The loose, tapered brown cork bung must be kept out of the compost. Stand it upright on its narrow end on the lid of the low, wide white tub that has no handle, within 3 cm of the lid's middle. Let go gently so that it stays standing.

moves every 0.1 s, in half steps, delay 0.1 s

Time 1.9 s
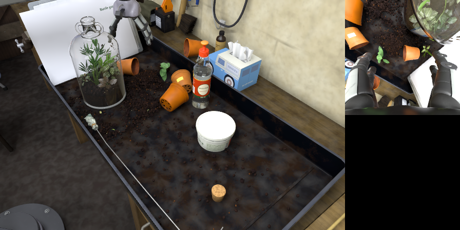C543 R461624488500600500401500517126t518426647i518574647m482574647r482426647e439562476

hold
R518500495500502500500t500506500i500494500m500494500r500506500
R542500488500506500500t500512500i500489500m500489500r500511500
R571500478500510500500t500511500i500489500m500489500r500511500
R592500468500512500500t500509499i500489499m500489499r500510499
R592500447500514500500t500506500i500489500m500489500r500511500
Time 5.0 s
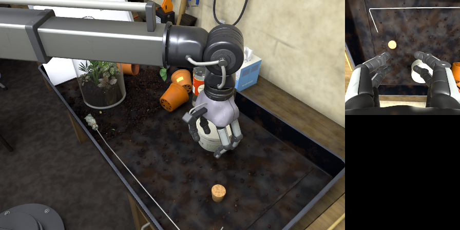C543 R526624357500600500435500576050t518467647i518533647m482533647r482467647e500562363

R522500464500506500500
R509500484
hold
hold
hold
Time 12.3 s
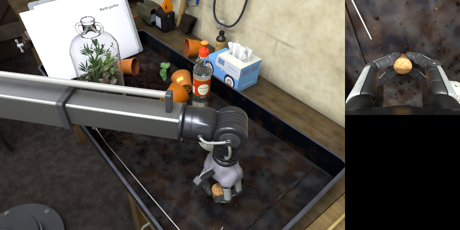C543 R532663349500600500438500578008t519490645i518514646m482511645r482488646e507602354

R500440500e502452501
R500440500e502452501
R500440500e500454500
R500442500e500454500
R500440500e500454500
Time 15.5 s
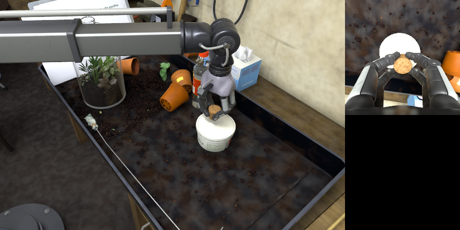C543 R533641403500600500422500562009t519488646i518513645m482513645r482488645e507579402

R500536500i501489495e502536501
R500534500e502534501
R500522500e502522501
hold
hold
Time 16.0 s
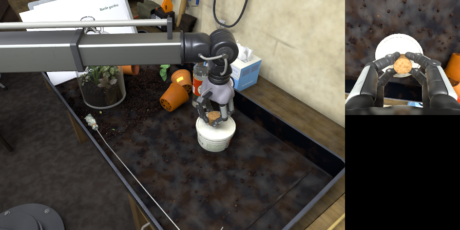C543 R532647403500600500422500562009t519489645i518513645m482512645r482488645e507586402

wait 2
Rt499504498i500493497m500495498r500507497
Rt500501500i500498500m500499500r500502500
Rt500499500i500501500m500501500r500499500
Rt500498500i500501500m500501500r500498500
Rt500498500i500502500m500502500r500498500
Rt500497500i500502500m500503500r500497500
Rt499491500i500508500m500508500r500492500
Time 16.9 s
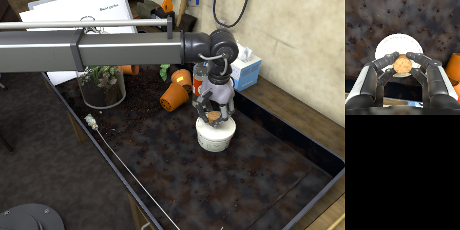C543 R533647403500600500422500562013t520486646i518515645m482514645r482486646e507586402

Rt499484500i500516500m500516500r500484500
Rt499485501i500517501m500516501r500485501
Rt500492501i500509501m500510501r500491501
Ri500502501m500503501
hold
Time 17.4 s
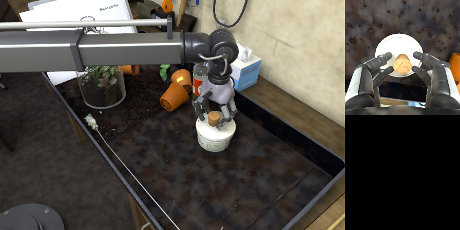C543 R533647403500600500422500562046t519470646i518532646m482530646r482471646e507586402

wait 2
R500498500
R500488500e502488501
R500474500e502474501
R498458499e502462501
R498446499e502454501
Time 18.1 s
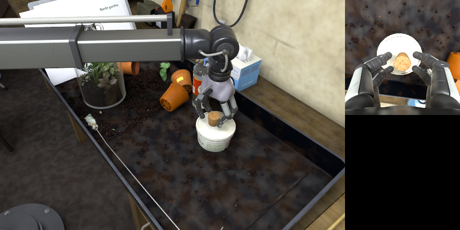C543 R533644403500600500422500562044t519470647i518530647m482530647r482470647e507583402

R500438500e502452501
R500440500e502454501
R500442500e502454501
R500442500e502454501
R500440500e502454501
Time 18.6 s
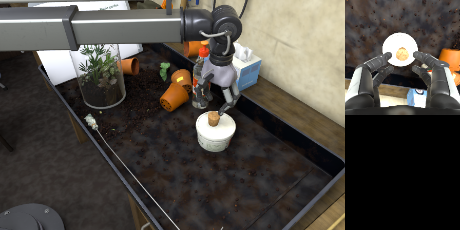C543 R532631403500600500422500562044t519470647i518530647m482530647r482470647e507571402

R500448500e502454501
R500460500e502460501
R500478500
hold
hold
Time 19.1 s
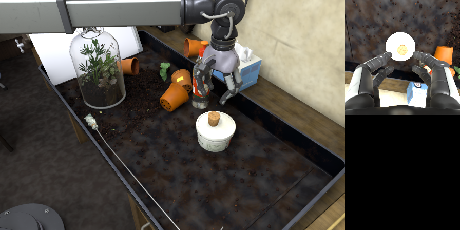C543 R532622403500600500422500562044t519470647i518530647m482530647r482470647e507561402

hold
hold
hold
hold
hold
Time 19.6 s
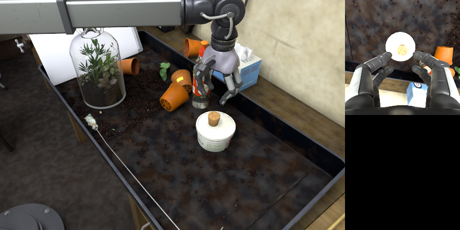C543 R532622403500600500422500562044t519470647i518530647m482530647r482470647e507561402

hold
hold
hold
hold
hold
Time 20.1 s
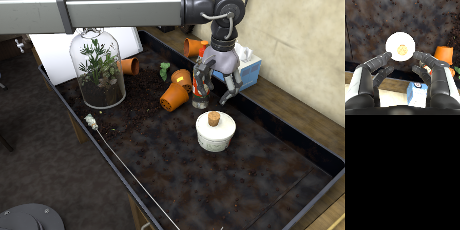C543 R532622403500600500422500562044t519470647i518530647m482530647r482470647e507561402

done
